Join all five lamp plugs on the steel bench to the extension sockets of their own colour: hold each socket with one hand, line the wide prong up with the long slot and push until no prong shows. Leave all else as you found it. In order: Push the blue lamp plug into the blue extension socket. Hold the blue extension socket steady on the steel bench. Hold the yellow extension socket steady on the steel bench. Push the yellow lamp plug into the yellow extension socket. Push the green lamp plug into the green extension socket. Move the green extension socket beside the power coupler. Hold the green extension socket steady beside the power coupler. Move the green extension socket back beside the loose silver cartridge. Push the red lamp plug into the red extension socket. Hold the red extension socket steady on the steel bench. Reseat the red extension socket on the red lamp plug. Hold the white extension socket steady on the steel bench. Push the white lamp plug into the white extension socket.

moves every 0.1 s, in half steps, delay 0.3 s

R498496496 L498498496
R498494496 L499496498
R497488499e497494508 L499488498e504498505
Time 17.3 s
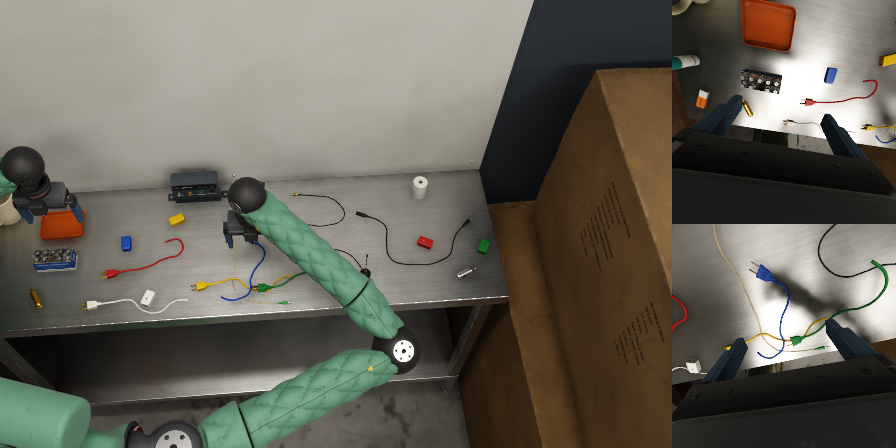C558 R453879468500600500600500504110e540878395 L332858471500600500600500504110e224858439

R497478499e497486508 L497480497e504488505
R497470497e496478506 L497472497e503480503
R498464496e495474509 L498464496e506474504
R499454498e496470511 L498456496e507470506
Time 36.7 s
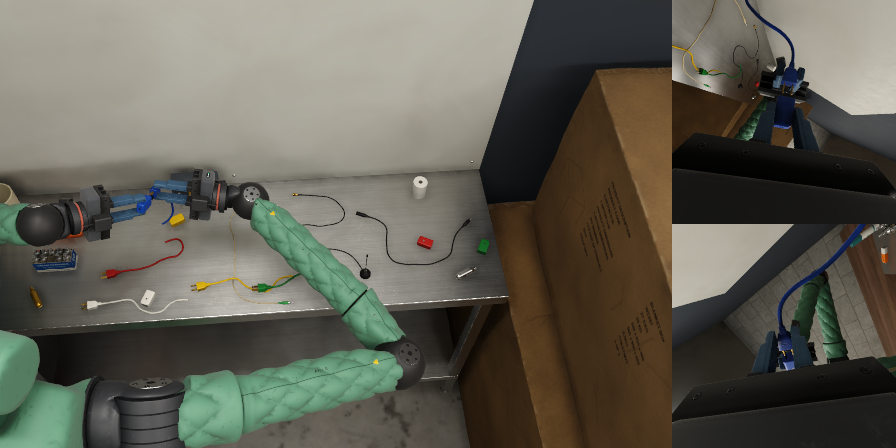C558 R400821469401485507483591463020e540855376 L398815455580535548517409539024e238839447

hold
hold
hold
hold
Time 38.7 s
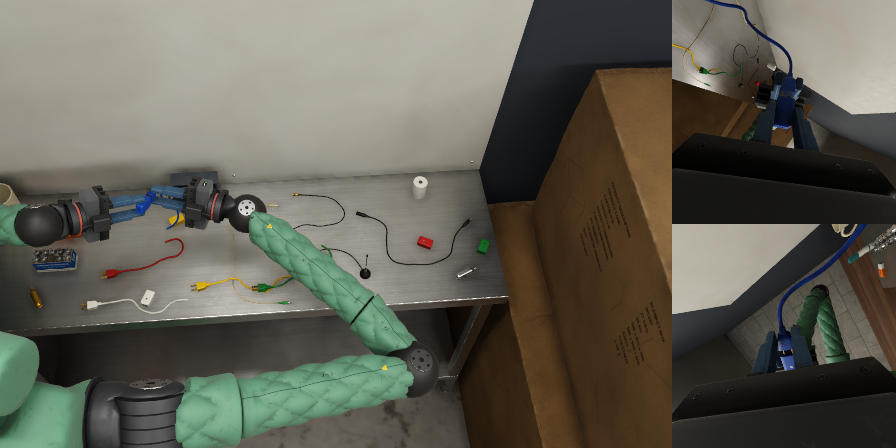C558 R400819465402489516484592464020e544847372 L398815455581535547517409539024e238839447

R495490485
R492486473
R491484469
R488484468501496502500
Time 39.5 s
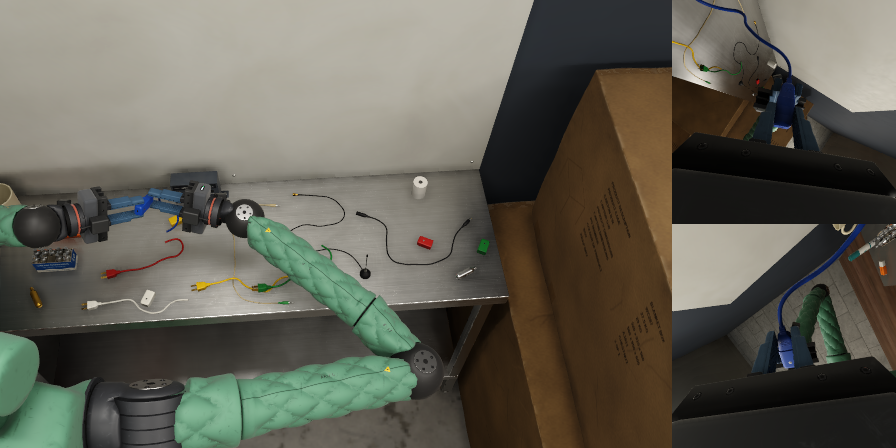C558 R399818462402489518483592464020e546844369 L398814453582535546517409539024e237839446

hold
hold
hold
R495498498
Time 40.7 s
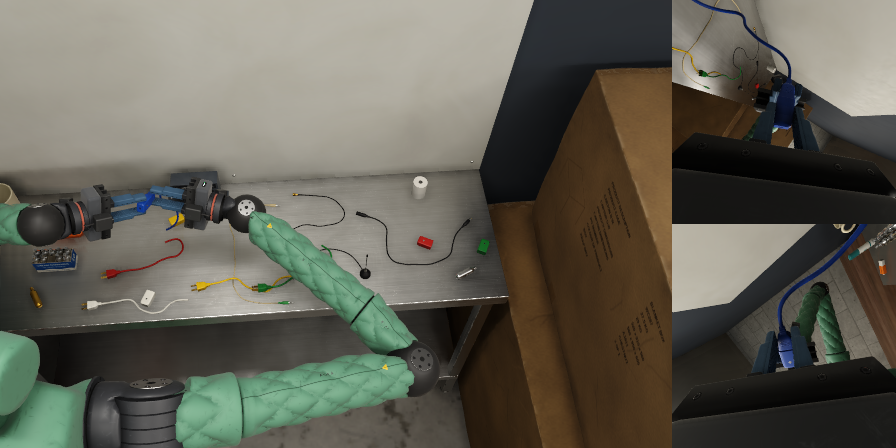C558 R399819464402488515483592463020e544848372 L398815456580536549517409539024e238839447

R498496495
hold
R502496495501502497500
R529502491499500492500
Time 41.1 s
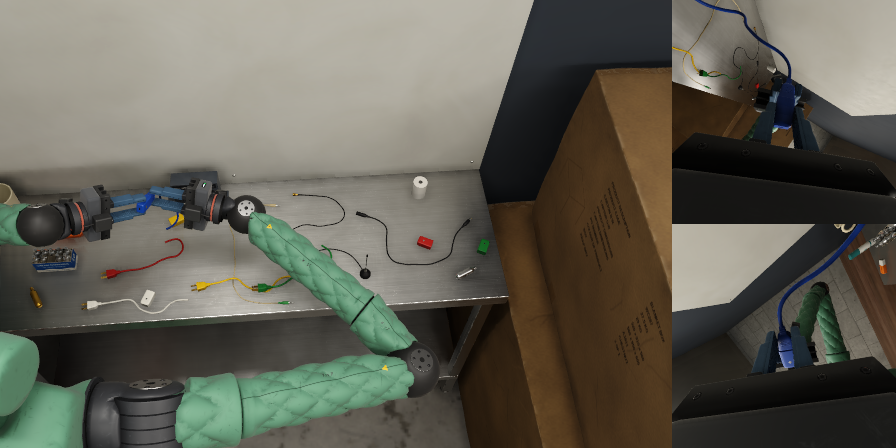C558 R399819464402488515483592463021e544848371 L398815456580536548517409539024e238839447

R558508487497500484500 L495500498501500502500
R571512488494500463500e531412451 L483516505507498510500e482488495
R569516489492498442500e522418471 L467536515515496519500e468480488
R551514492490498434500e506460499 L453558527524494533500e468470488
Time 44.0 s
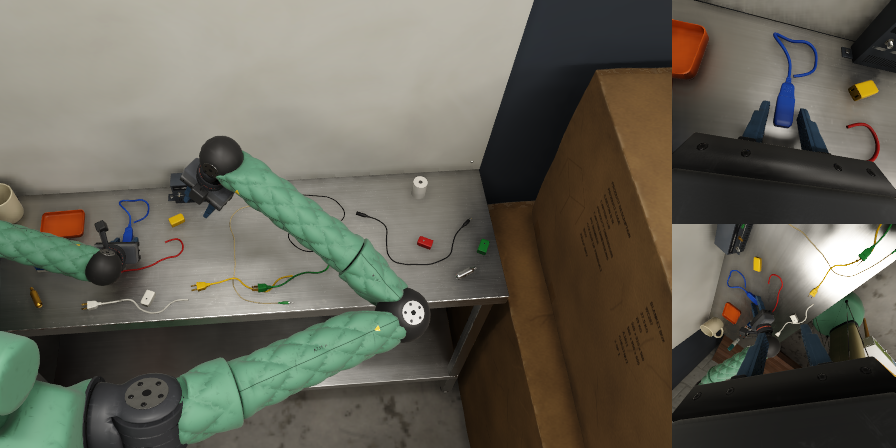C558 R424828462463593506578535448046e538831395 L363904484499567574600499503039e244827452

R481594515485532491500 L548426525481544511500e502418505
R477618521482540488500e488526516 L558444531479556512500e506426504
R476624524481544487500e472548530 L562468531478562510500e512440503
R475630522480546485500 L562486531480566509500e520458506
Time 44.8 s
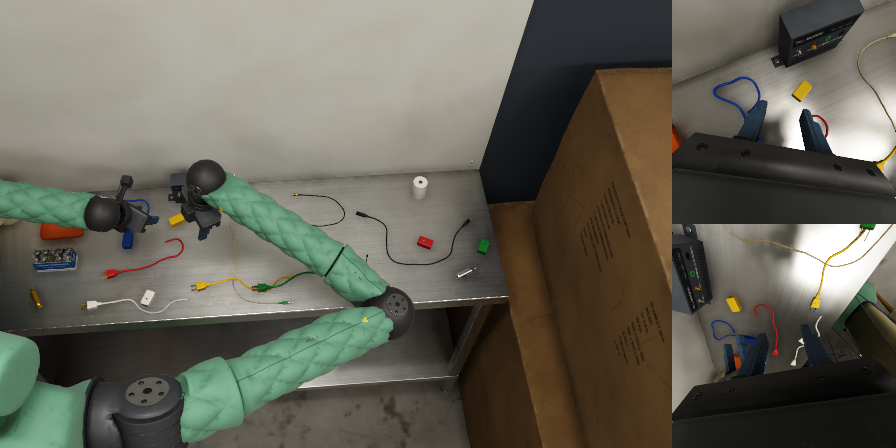C558 R418867470477597499550511414046e532843402 L381885494528583548582506443046e245803453

R490562507497520493500 L525526511497530497500
R493540503498512496500 L513524505498518496500
R496522500501506497500 L505520502499508498500
R497508497 L501510497
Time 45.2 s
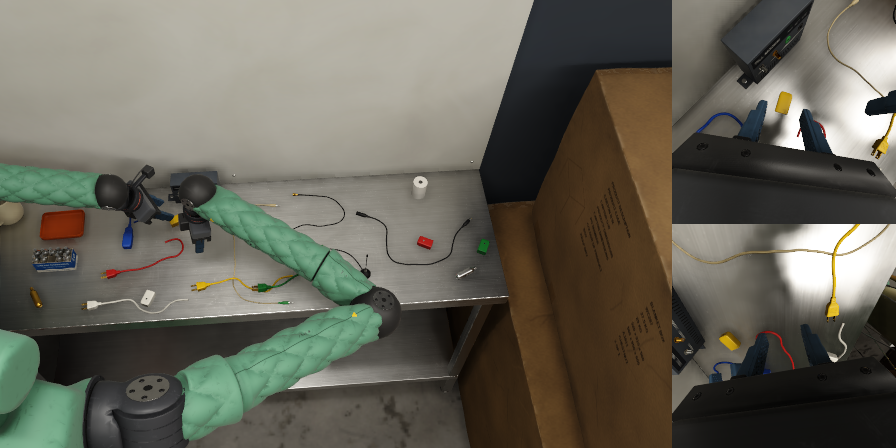C558 R414890474486599497526500404046e525854406 L391890500544585529554501416046e251801455

hold
R499496498
L497498499
hold
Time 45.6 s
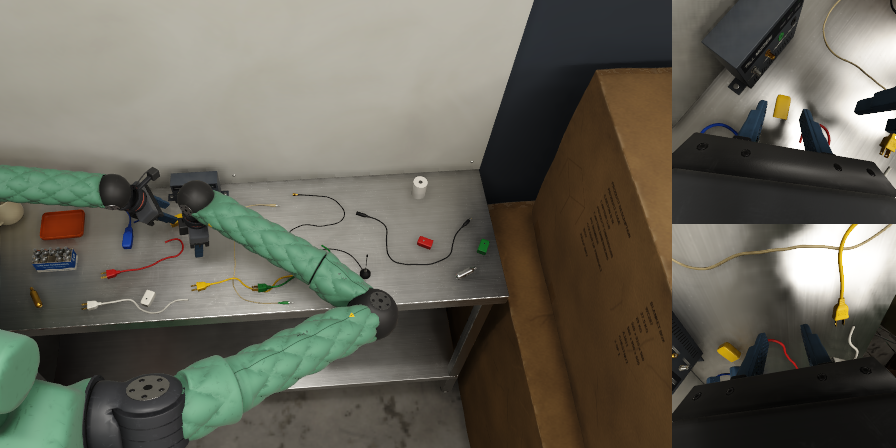C558 R413893474487599497524500403046e525855406 L392893500545585527551500414046e252804456

hold
R507496462500500500491 L502508499500502500491
R516500427 L504520500
R519512410499500498500 L506528499e521524508
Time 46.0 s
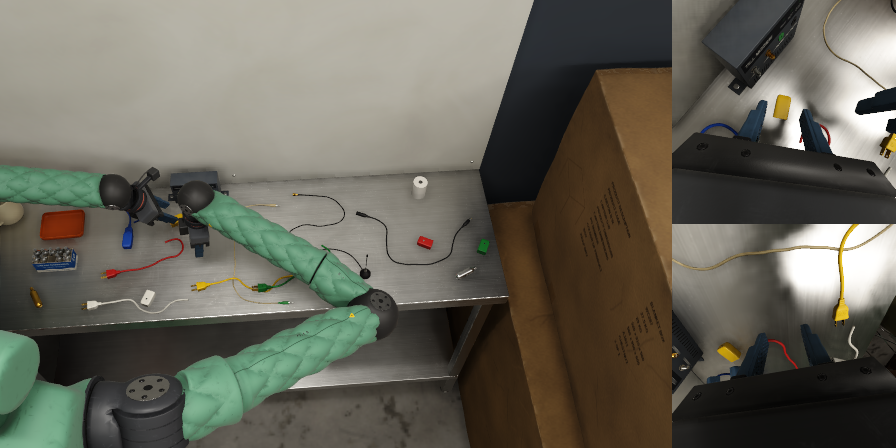C558 R413893474487599497524501403046e525855406 L392894500545585527551500414046e252804456

R517526411497502499500 L507532501499500498500e521526508
R511538436 L506530504
R505544458 L504526505
R497536479 L503516501
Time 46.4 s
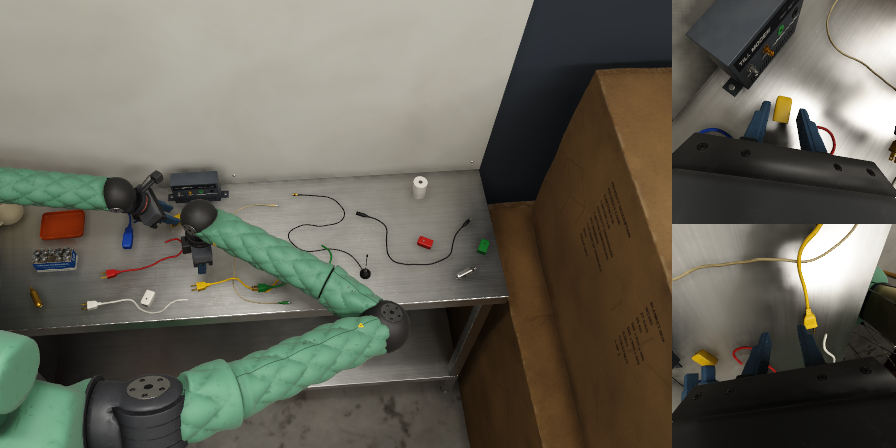C558 R417895459487599497524500403037e531853398 L394899501546585527550500414037e254806456

R496524491 L502510499
R498510496
hold
hold
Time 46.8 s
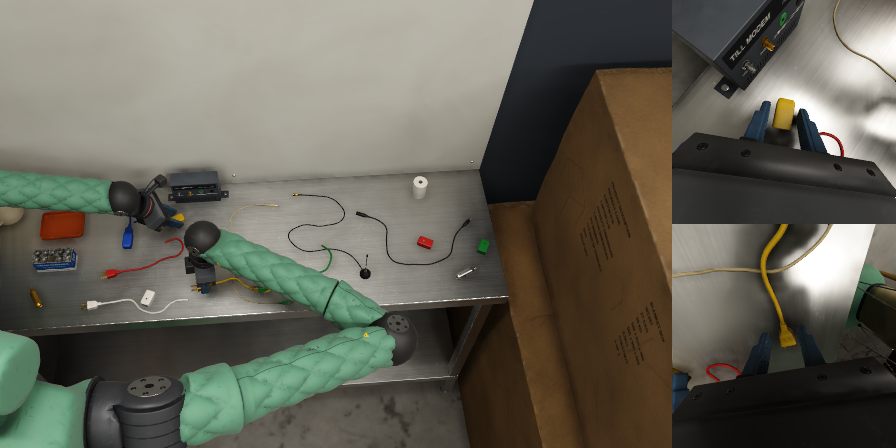C558 R418905451487599496523499403037e534854391 L395904502546585526550499414037e256811457

R498496496500500500463 L497496497500500500463
hold
R497498499
L499498498
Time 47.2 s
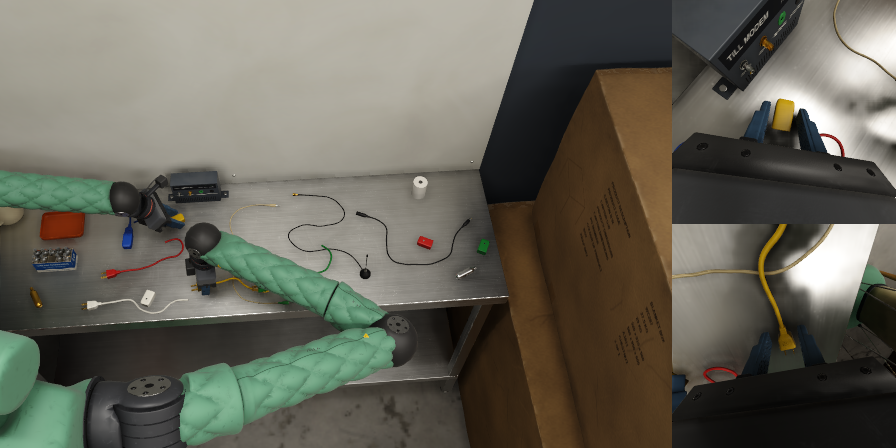C558 R418905451487599496523499403037e534854390 L395904502546585526550499414037e256811457

hold
hold
R497462499 L499470498
R497424499501502502500e498492510 L499438498500498500500e502470499
R497394497501508506500e507466510 L500412496498494496500e496458500
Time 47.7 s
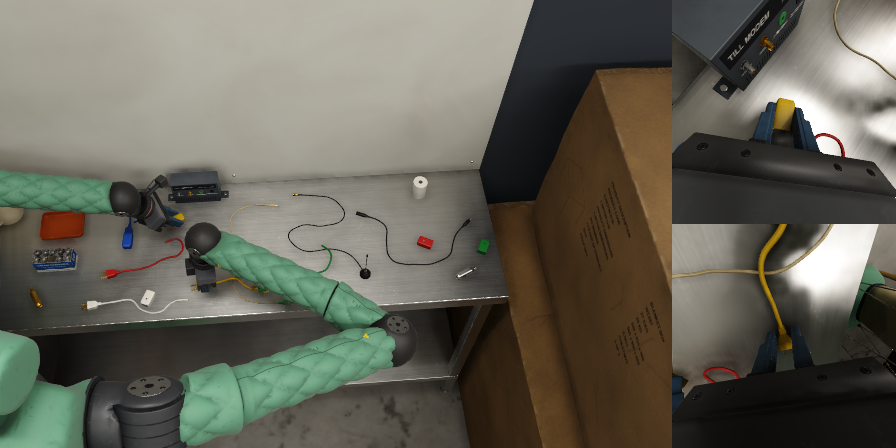C558 R418905451487599496523499403020e534854390 L395904502546585526550499414024e256811457

R497376497499516512500 L504398494497490493500e491460495
R495368498498530521500 L505396498493482485500e489470494
R493370499493542529500 L508396499491474480500e486480493
R492382501490548537500 L510406498489470476500e482494493
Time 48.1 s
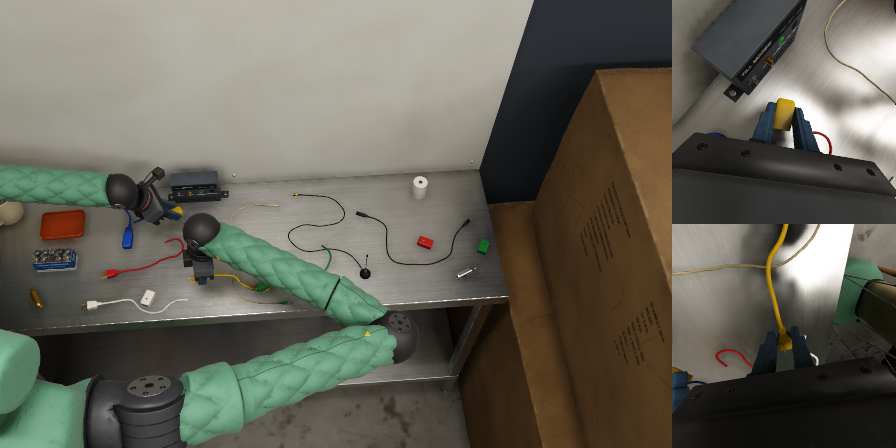C558 R418888451483599497519500402020e536847392 L396890502547584527553498415024e253802456

R491396504486554541500 L513416499488468473500e482510495
R491406504481556546500 L513426499484466470500e488518497
R491422504477552547500 L512438497484468468500e488522497
R491434504473550547500 L511446495484470468500
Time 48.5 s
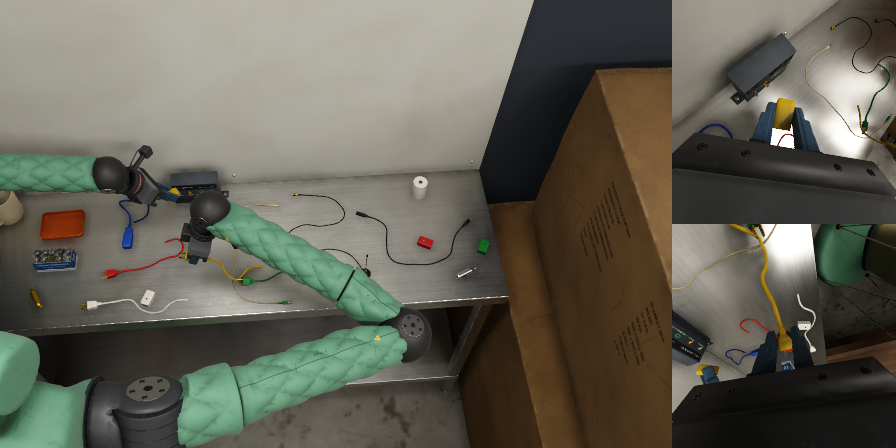C558 R417864451465594500492497400020e541839386 L398872502552579531566485426024e250798454

R492438506469548549500 L511450495482470469500
R492446506467544548500 L511456495482470469500
R494452507465540549500 L513460494481472467500
R492458508461536550500 L513462494481474467500
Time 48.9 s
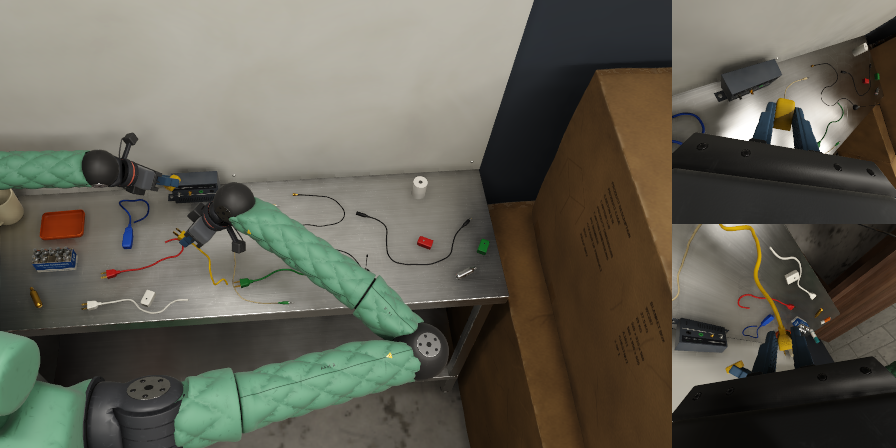C558 R416846453436577506458472414020e547831373 L401857502562570536575461447024e245801453

R493460510458532549500 L512466492481474467500
R493464510457528550500 L511468491478476466500e499562498
R493468510455522551500 L511468491478478466500e508564499
R492470512451518552500 L512468488477478464500e507570497
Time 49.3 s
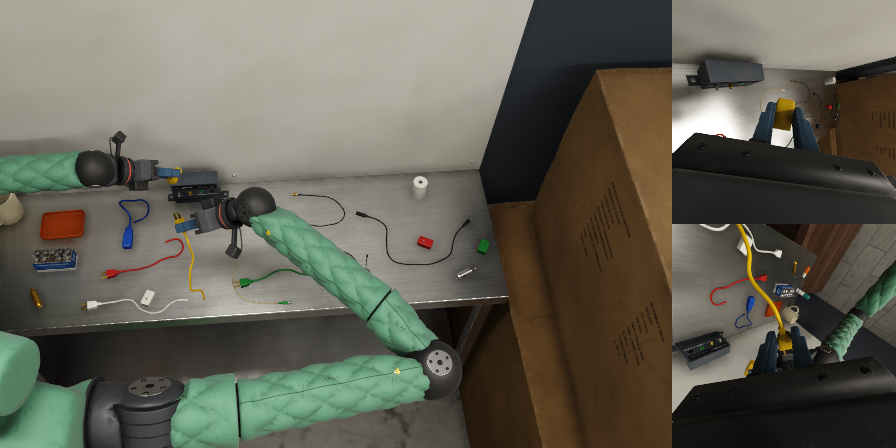C558 R414836454415551511453434442020e551824362 L404849501569560540572436472024e242811452

R493474514451514552500 L513472485477478464500e514578496
R491480515453510552500 L512474484476480467500e517584495
R493484518456506548500 L513474481477484469500e521584493
R494488520461500541500 L512476477481486471500e521572493
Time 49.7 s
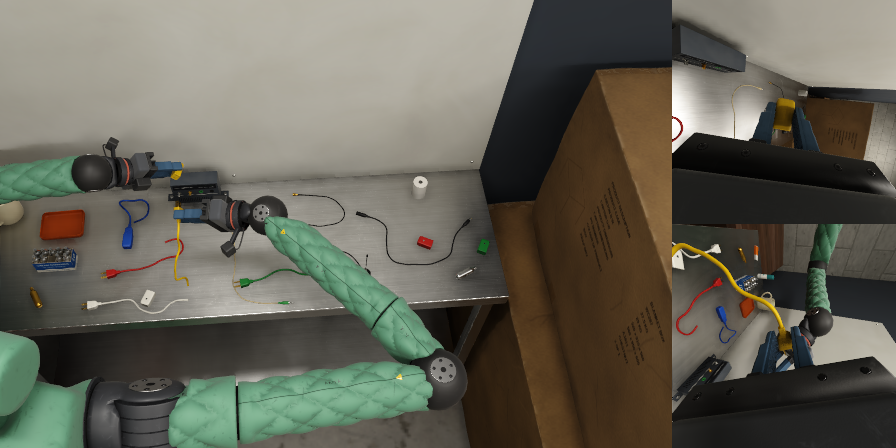C558 R413828458403517515481403483020e552823357 L407841499576547544553415499024e242829451

R494496525468498536500 L512478473484488474500e519560494
R492502532476498526500 L509478465489492481500e520546496
R493510534487498515500 L507482462493496490500
R494512527494500507500 L503486468
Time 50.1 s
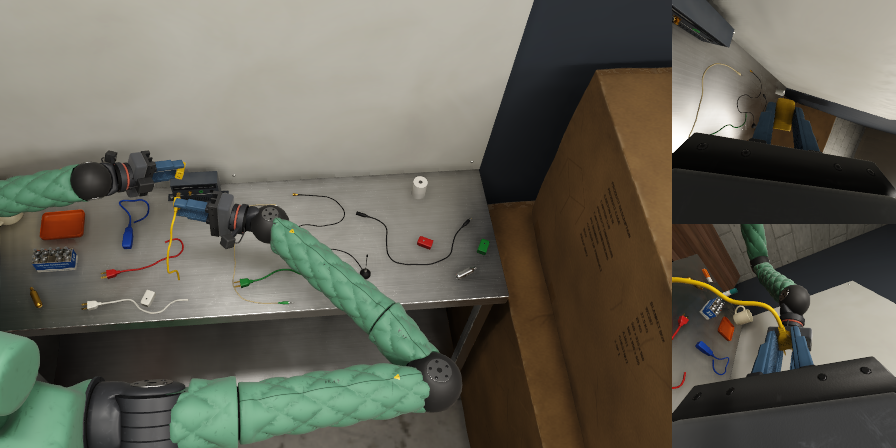C558 R412826463402488517514402515020e550835360 L410837495580537547531407520024e245844449

R497508517 L500490476
R498502505 L500494485
hold
L498496496
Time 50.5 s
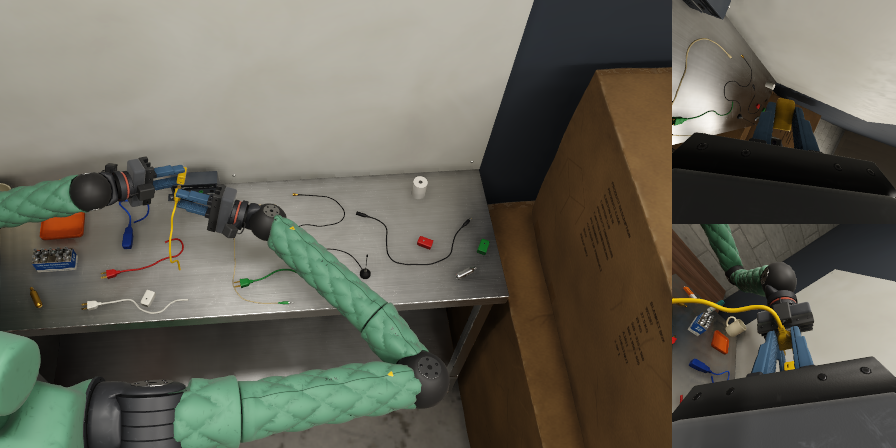C558 R412828469404480518524406524020e547843364 L412834490581534548524406525024e247848448

hold
hold
hold
hold
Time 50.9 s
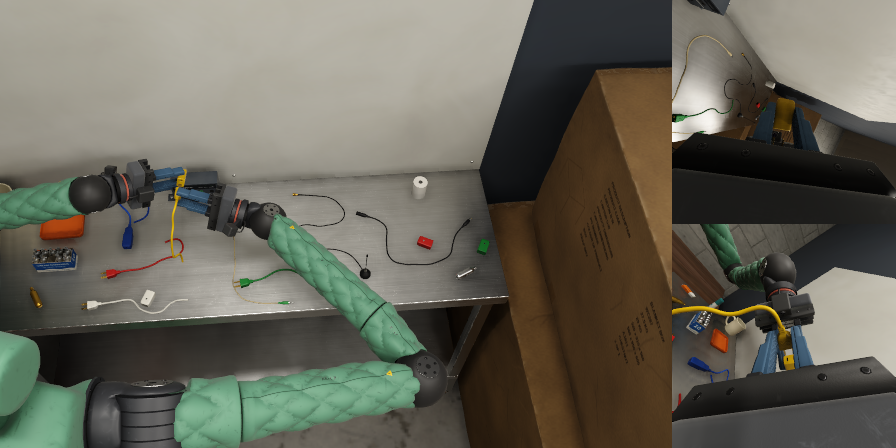C558 R412829470404480518524406524020e547844365 L412833488581534548524406524024e247849448

hold
hold
hold
hold
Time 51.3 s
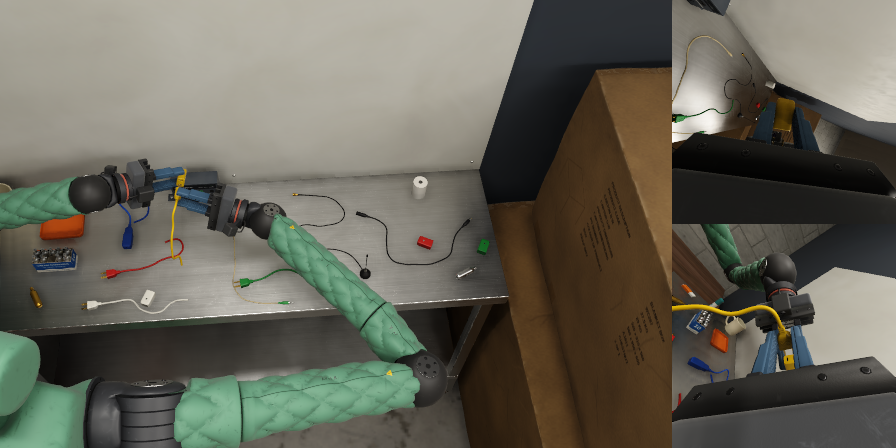C558 R412829470404480518524406524020e547844365 L412833488581534548524406524024e247849448

hold
hold
hold
hold
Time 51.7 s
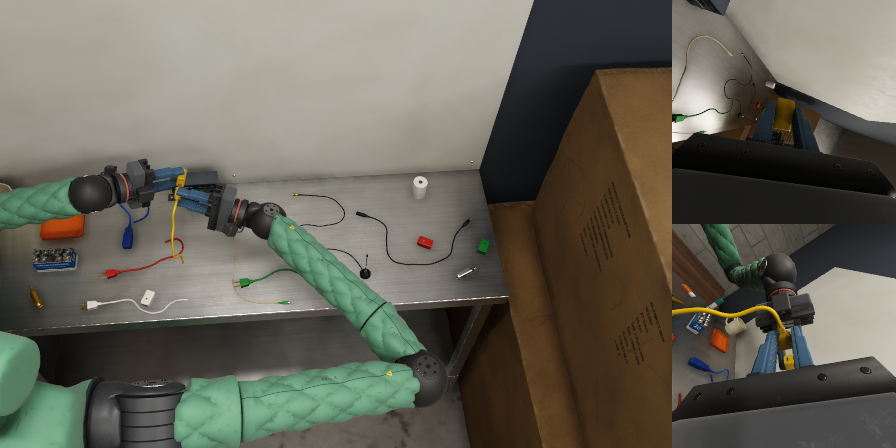C558 R412829470404480518524406524020e547844365 L412833488581534548524406524024e247849448

hold
hold
R497496503499498503500
R498496510497498503500
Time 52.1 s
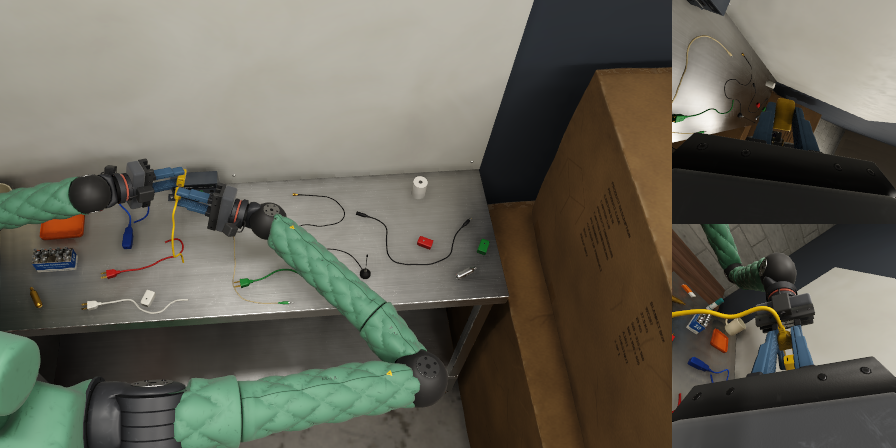C558 R412829470404480518524406524020e547844365 L412833488581534548524406524024e247849448

R499498512496498502500
R498500510
R496500506
R498498505
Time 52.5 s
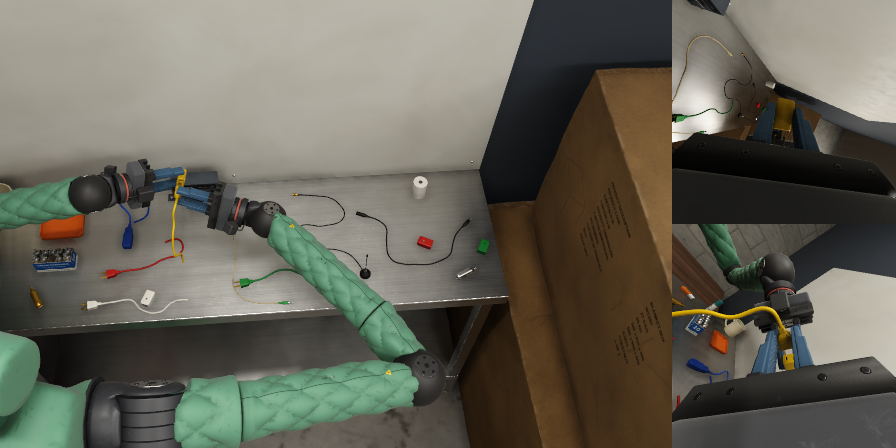C558 R412829472404479517525407526020e546846367 L412833488581534548524406524024e247849448

R498500510
R498500514
R498500510
hold
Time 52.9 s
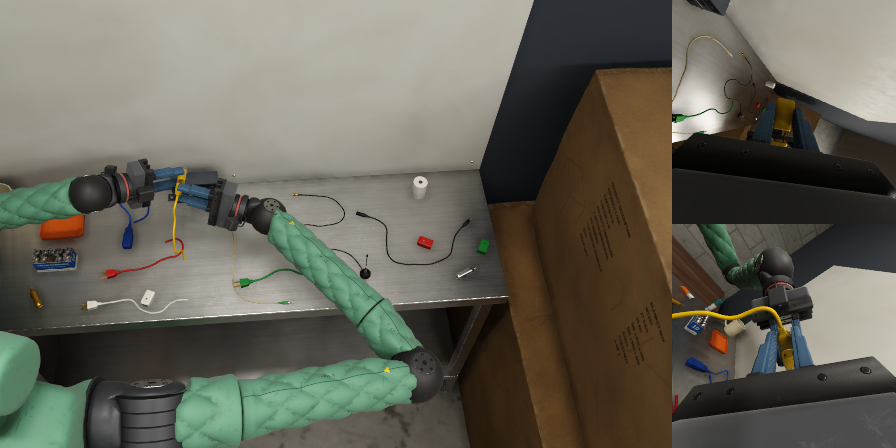C558 R411829474404479517525407527020e545847369 L412833488581534548524406524024e247849448

hold
hold
hold
hold
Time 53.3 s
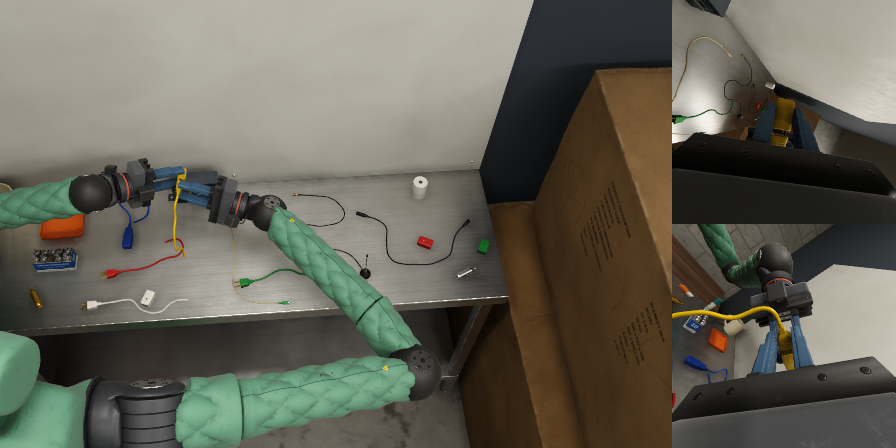C558 R411830476404479516525407527020e545848370 L412833489581534548524406525024e247849448

hold
hold
hold
R498498501
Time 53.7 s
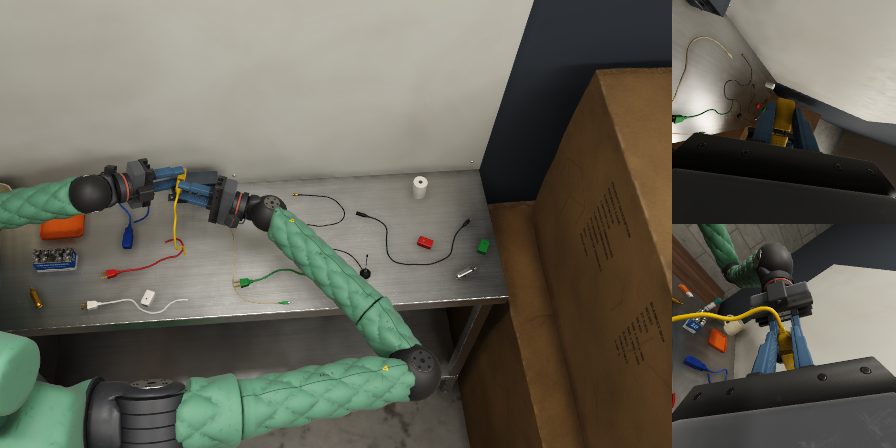C558 R411830476404479516525407527020e545848370 L412833488581534548524406525024e247849448

R498500510
R498502521500502500500
R498504525
R499504527
R498502521 L500494485499504498500
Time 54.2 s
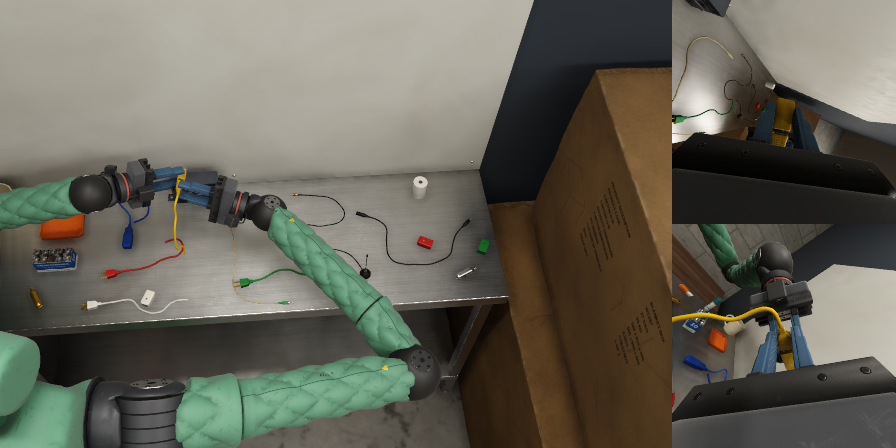C558 R411830477404479516525407527020e544848370 L412833489581534548524406525024e247849448

hold
L501492478
hold
hold
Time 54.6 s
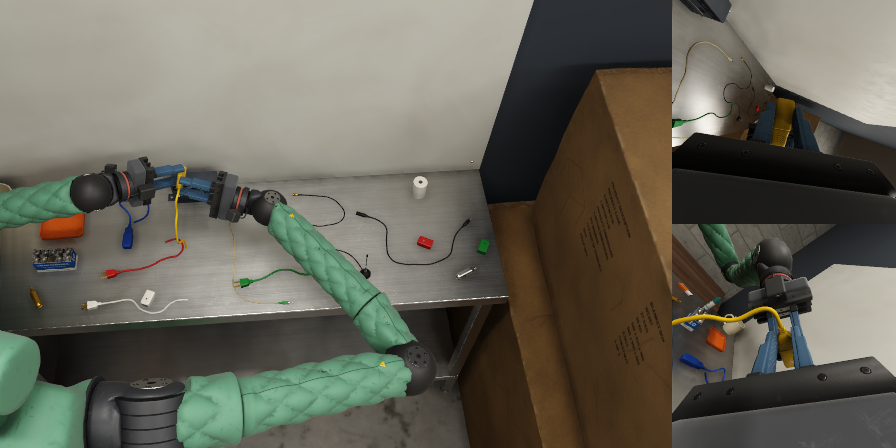C558 R411831480403479514525407527020e543850373 L412834491580534550524406525024e247849448

hold
hold
hold
hold
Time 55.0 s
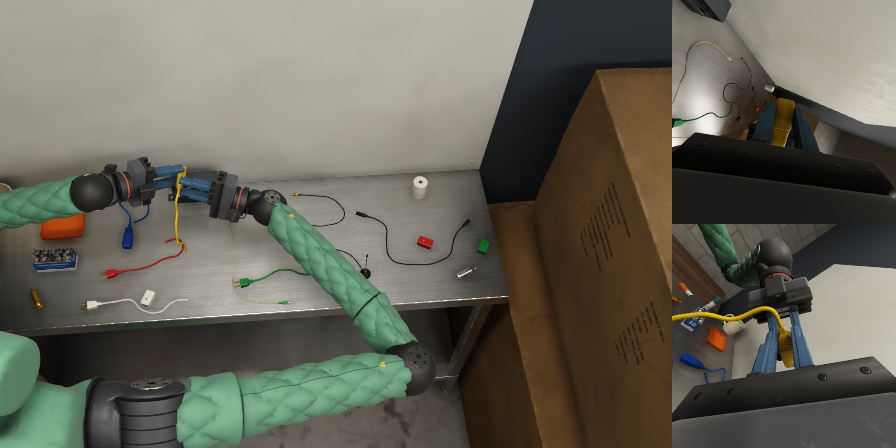C558 R411831480403479514525407527020e543850373 L412834490580534550524406525024e247849448

hold
hold
hold
hold
